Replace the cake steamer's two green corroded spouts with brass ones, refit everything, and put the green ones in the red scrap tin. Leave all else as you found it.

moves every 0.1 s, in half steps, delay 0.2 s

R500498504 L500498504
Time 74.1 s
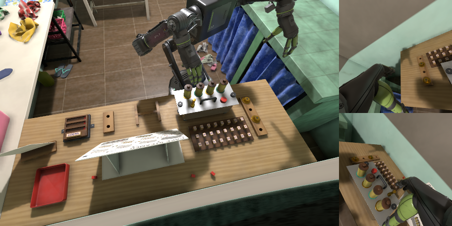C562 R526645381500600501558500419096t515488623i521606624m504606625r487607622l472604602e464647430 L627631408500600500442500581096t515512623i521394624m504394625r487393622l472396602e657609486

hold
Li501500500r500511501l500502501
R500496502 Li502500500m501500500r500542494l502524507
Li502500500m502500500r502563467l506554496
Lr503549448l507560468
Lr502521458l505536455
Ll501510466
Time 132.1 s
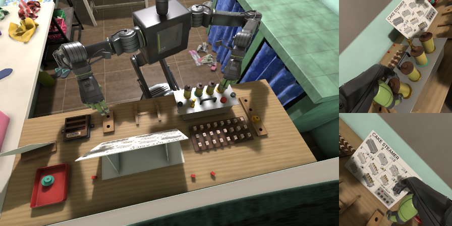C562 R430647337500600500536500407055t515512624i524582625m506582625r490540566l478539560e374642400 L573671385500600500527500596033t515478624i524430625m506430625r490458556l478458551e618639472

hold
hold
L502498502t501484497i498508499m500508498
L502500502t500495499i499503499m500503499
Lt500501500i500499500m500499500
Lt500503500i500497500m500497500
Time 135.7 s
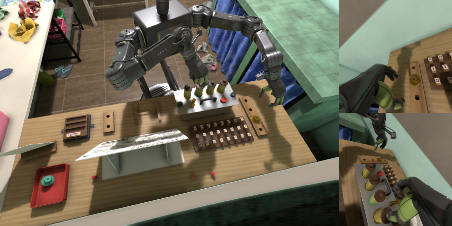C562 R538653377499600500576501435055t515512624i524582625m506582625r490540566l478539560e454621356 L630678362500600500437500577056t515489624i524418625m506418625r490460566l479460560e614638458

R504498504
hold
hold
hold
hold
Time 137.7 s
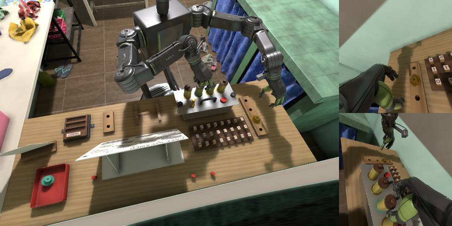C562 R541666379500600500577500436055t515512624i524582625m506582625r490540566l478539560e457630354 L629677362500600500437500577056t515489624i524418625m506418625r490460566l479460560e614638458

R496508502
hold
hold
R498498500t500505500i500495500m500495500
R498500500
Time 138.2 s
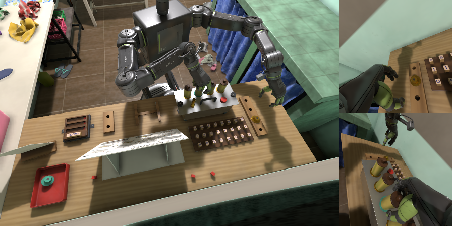C562 R541672379500600500577500436055t515512624i524582625m506582625r490540566l478539560e457632354 L629677362500600500437500577056t515489624i524418625m506418625r490460566l479460560e614638458

Rt500505500i500495500m500495500
Rt500504500i500495500m500495500
Rt500504500i500495500m500495500
Rt500504500i500495500m500495500
Rt500504500i500495500m500495500
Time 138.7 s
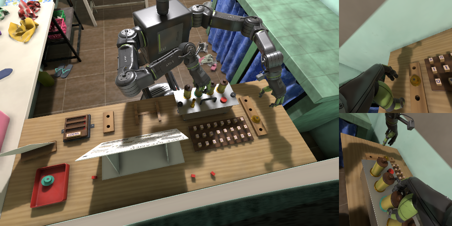C562 R541672379500600500577500436040t515519625i524574625m506573625r490540566l478539560e457632354 L629677362500600500437500577056t515489624i524418625m506418625r490460566l479460560e614638458

Rt500499500i500495500m500498500
Rt500504499i499498499m500498499
Rt501514497i499496499m500495498r500500498l501500498
Rt502522495i499493498m500492497r500500497
Rt501519495i499492498r500500497l501500497
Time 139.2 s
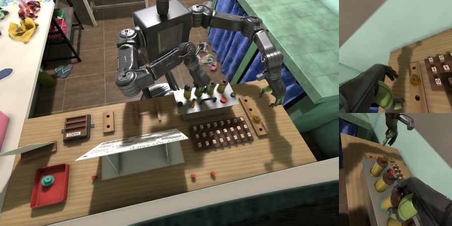C562 R541672379500600500577500436035t515520624i524571625m506570625r490540565l479539559e457632354 L629677362500600500437500577056t515489624i524418625m506418625r490460566l479460560e614638458

Rt501519496i499490498m500490497r500500497
Rr500500497l501500498
R498494500t501520496i498489498r500500497l500500498e498494500
R498474502t501521495m499490497r500500497l500500498e498480502
R498450502l500500498
R498428502t502521494i499489497r500501497l500501498
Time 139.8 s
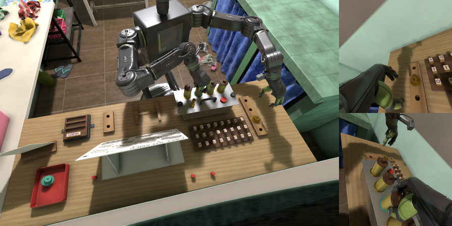C562 R541671379499600500577500436033t515522624i524570625m507570625r490540560l479540555e457630354 L629677362500600500437500577056t515489624i524418625m506418625r490460566l479460560e614638458

R496416496l500501498
R482422480
R467436460
R450464437r499501499l500501499
R438488421
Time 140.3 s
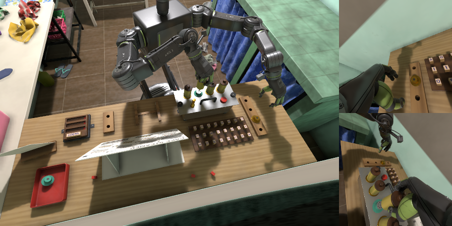C562 R539652376500600500577500436033t515522624i524570625m506570625r490541557l479541552e453622355 L629677362500600500437500577056t515489624i524418625m506418625r490460566l479460560e614638458

R434500415e415522498
R438508419r500502499e418524502
R453538439
R469570461
R486584484
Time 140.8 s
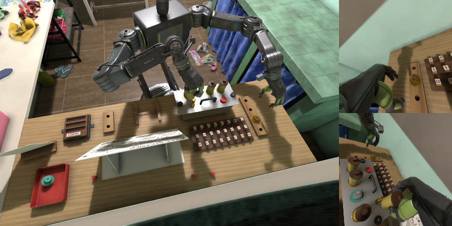C562 R524651355500600500577500436033t515522624i524570625m506570625r490543556l478542551e432629355 L629677362500600500437500577056t515489624i524418625m506418625r490460566l479460560e614638458

R496580496
R500560502
R498538502
R498516502
hold
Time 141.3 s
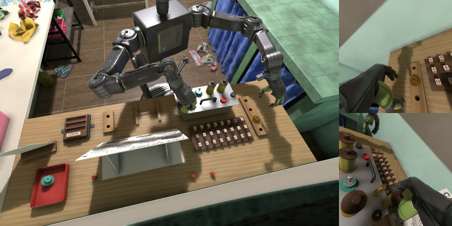C562 R521671351500600500577500436033t515522624i524570625m506570625r490543555l478542551e427639355 L629677362500600500437500577056t515489624i524418625m506418625r490460566l479460560e614638458

R500498502
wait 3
R498498502t500511498i499495499m500495498
R498500502t500501500i500499500m500499500
Rt500498500i500502500m500502500
Rt500496500i500504500m500504500
Rt500491500i500511500m500511500r500499502l500499501
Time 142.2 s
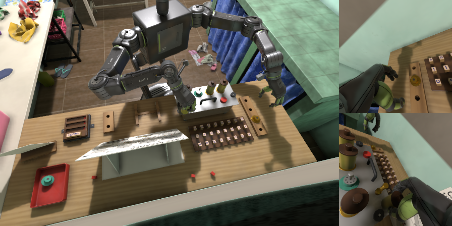C562 R521673351500600500577500436035t515520624i524571625m506571625r490543555l478542551e427639355 L629677362500600500437500577056t515489624i524418625m506418625r490460566l479460560e614638458

Rt500491500m500510500r500496503l500499504
Rt500495500i499506500r500499505l500499503
Rm501502500r500499504l501499505
Rr500500506
Rl501499504
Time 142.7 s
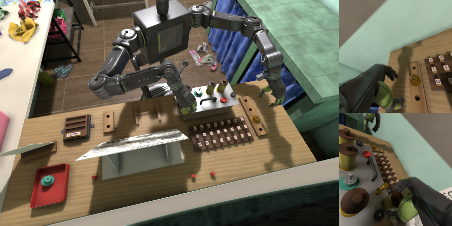C562 R521673351500600500577500436055t515511624i524581626m506582625r490541560l478540555e427639355 L629677362500600500437500577056t515489624i524418625m506418625r490460566l479460560e614638458

R498494502r500500504
R498478502
R500458502
R500438502e510464501
R503428508
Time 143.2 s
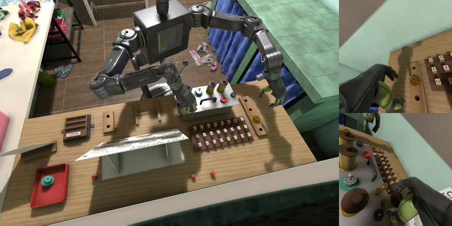C562 R521670351500600500577500436055t515512624i523582626m507582625r490540566l479539559e428637355 L629677362500600500437500577056t515489624i524418625m506418625r490460566l479460560e614638458

R515434526
R529450545
R542472562
R551490573
R554498578
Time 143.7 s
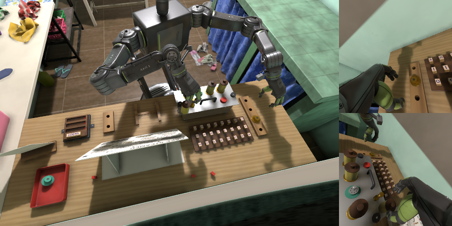C562 R526654358500600500577500436055t515512624i523582626m507582625r490540566l479539559e438628354 L629677362500600500437500577056t515489624i524418625m506418625r490460566l479460560e613638458

R551502577
R544520567e565490504
R534540552e551502504
R517548528
R503544510
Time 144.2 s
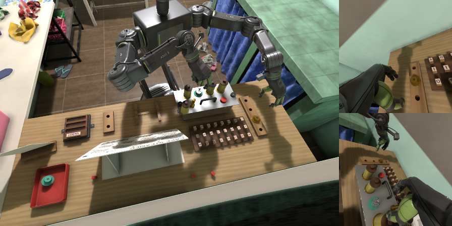C562 R540657377499600500577500436055t515512624i523582626m507582625r490540566l479539559e456624355 L629677362500600500437500577056t515489624i524418625m506418625r490460566l479460560e614638458

R496524500
R496508500
hold
hold
hold
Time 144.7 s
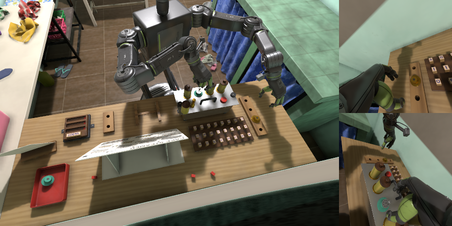C562 R541665380500600500577500436055t515512624i523582626m507582625r490540566l479539559e458628355 L629677362500600500437500577056t515489624i524418625m506418625r490460566l479460560e614638458

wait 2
R496510500t500512500i500488500m500488500
R496522500
R496526500t500511500i500487500m500487500
R496524500t500503500i500494500m500494500
R498514500t500503500m500496500
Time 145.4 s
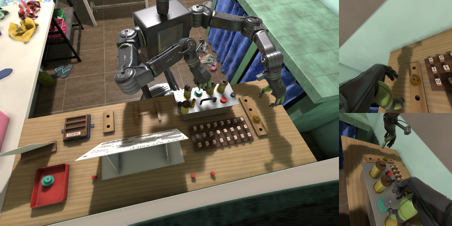C562 R541669380500600500577500436034t515522624i524571626m507571626r490540566l479539559e457630354 L629677362500600500437500577056t515489624i524418625m506418625r490460566l479460560e614638458

Rt500504500i500499500
Rt500502499i500498499m500498499
Rt501508498i500495499m500495498r500500499l500500499
Rt500504500i500495500m500495500r500499500l500500501
Rr500500501l500500501
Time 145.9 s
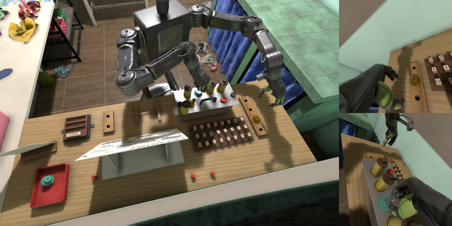C562 R541671379500600500577500436023t515527624i523565625m507565625r490540566l479539559e457632354 L629677362500600500437500577056t515489624i524418625m506418625r490460566l479460560e614638458

R498500500t500501501i500496500m500497501r500500501
Rt500503500i500495500m500495500
Rt500504500m500495500
Rt500504500
Rt500504500i500499500
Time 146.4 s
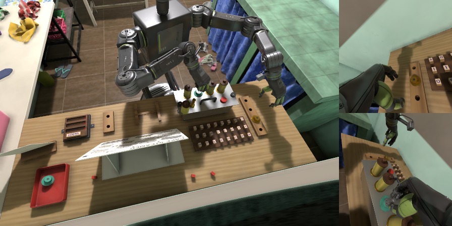C562 R541672379500600500577500436011t515532624i524558625m507558625r490540566l478539560e457632354 L629677362500600500437500577056t515489624i524418625m506418625r490460566l479460560e614638458

Rt500501500
Rt500505498i500497499m499496498r500500498l501500498
Rt500503498i500498499m499497498r500500497l501500497
Rt500504499i500497500m500496499r500500497
Rt500505499i499497500m500496499r500500497l500500497
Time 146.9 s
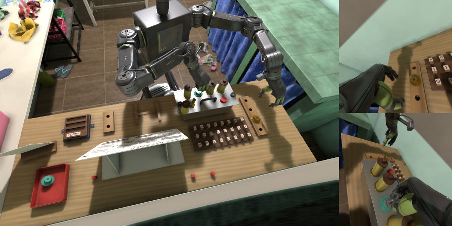C562 R541672379500600500577500436005t516536624i524555625m506556625r490540565l479539559e457632354 L629677362500600500437500577056t515489624i524418625m506418625r490460566l479460560e614638458

Rt500506499i499497499r500500497
Rt500507498m500496498r500500497l500500498
Rr500500497l501501498
R496496502l501501498
R496476502r500501498l500501498
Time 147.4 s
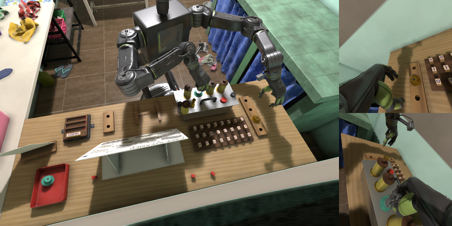C562 R541672379500600500577500436004t516536624i523554625m506555625r490540561l479539555e457632354 L629677362500600500437500577056t515489624i524418625m506418625r490460566l479460560e614638458

R498452500
R498434502
R502424502t499506498r499501499l500501499
R517428494e516458512
R539444487
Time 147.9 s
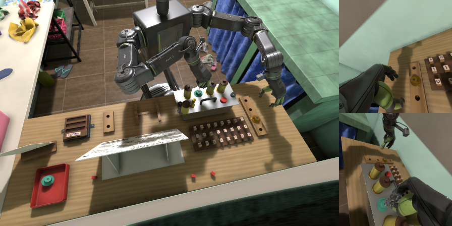C562 R541661379500600500577500436004t516536624i523554625m506555625r490541558l479540553e458625355 L629677362500600500437500577056t515489624i524418625m506418625r490460566l479460560e614638458

R562480481r500501499
R580512475
R587528472t499507498r500501499l500500499
R589530471t499508498i499497499m500495498
R588528474t500509497i499496498r500501499
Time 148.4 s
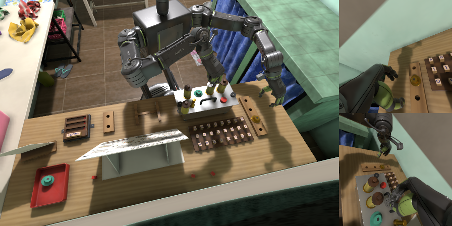C562 R557654374499600500577501436004t516536624i523554625m506555625r490542557l478541552e472623359 L629677362500600500437500577056t515489624i524418625m506418625r490460566l479460560e613638458

R586530474t500510497
R583534472m499494497
R580540475i499496499
R552552482e541524521
R521562491
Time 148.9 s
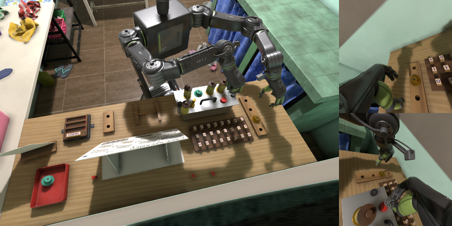C562 R581663367499600501577501436003t515536624i523554625m506555625r490543556l478541551e490629367 L629677362500600500437500577056t515489624i524418625m506418625r490460566l479460560e614638458

R504552498
R498536500t499507498i500497499
R496516500t499506498m500495498
Ri500498499
Rm500496498
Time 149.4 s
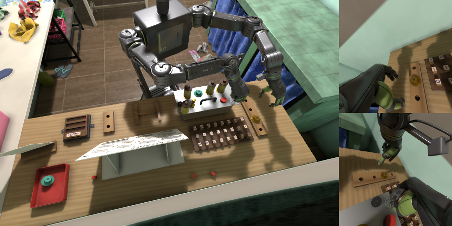C562 R587676365500600500577500436003t515536624i524554625m506555625r490543556l478541551e492634367 L629677362500600500437500577056t515489624i524418625m506418625r490460566l479460560e614637458

hold
Rt499505499m500497499
R498498500t500502500i500499500m500499500
R498500500t500499500i500501500m500501500
Rt500497500i500503500m500503500
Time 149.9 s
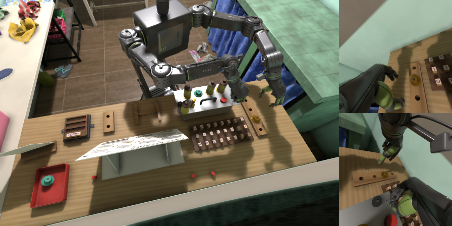C562 R587676365500600500577500436004t515535624i524554625m507555625r490543556l478541551e492634367 L629677362500600500437500577056t515489624i524418625m506418625r490460566l479460560e614637458

Rt500495500i500506500m500505500
Rt500491500i500511501m500511500r500498503l500500503
Rt500495500m500508500r500497504l500499503
Rt500498500i500505500r500500505l501498506
Rr500499503l501499503
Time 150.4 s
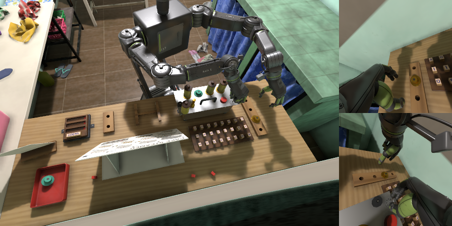C562 R587677365500600500577500436020t515528624i524563625m507564625r490542558l478541553e492635367 L629677362500600500437500577056t515489624i524418625m506418625r490460566l479460560e614637458

Rr500500502l500500503
Rr500500502l500500502
R496494502t500495500i500506500m500505500r500500502
R492474503t500494500i500507500m500506500r500500502
R483452506r500500502l501500501 L496500498
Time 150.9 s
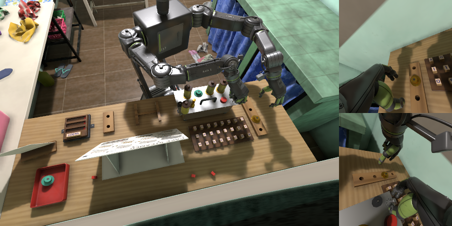C562 R587676365500600500577500436026t515527624i524567625m507568626r490541563l478540558e492635367 L629677362500600500437500577056t515489624i524418625m506418625r490460566l479460560e614637458

R455444513r500500502 L492512487
R426448523 L489528471
R409454527l500499501e434470470 L482544454
R403460530 L479554444
R401462530 L484550450
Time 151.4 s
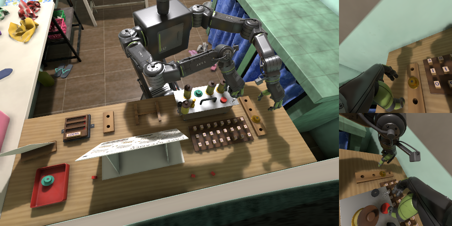C562 R573664369500600500577499436036t515522624i524573625m507572626r490541566l479539559e481628362 L627684356499600500437499577056t515489624i524418625m506418625r490460566l479460560e611640452

R401464532 L490538463
R401476534 L494518483
R405496531 L496502496
R430538522
R457574513e468536488
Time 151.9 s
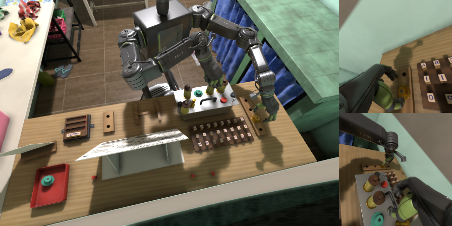C562 R547657377501600499577499436036t515522624i524573625m507572626r490541566l479539560e462624356 L625692347499600500437499577056t515489624i524418625m506418625r490460566l479460560e606644444

R481578506e485536492
R494560503
R498532502 L498498502
hold
hold
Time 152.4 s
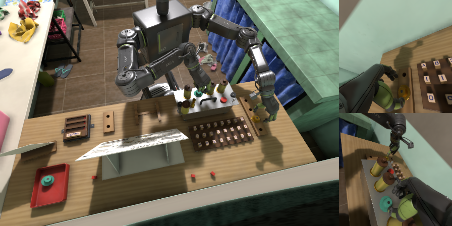C562 R541673379500600500577500436036t515522624i524573625m507572626r490541566l479539560e457632354 L625692347500600500437500577056t515489624i524418625m506418625r490460566l479460560e606644444

R498498502
hold
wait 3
R498516500 L503510506t500495500i500505500m500505500
R498534500 L505524507
R498540500 L505536507t500495500i500505500m500505500
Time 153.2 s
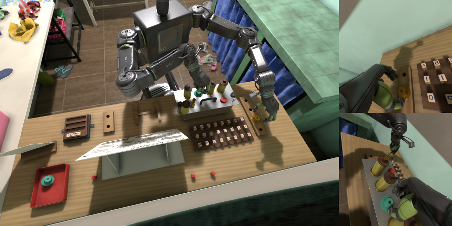C562 R541674379500600500577500436036t515522624i524573625m507572626r490541566l479539560e457633354 L625693347500600500437500577056t515489624i524418625m506418625r490460566l479460560e606645444

R498538500 L502542504t500496500i500505500m500505500
R498522500 L500540504t500496500i500505500m500505500
L496530502t500496500
L496516500t500498500i499501500
L498504500t500491499i499504500m500505499r500500499l500500499
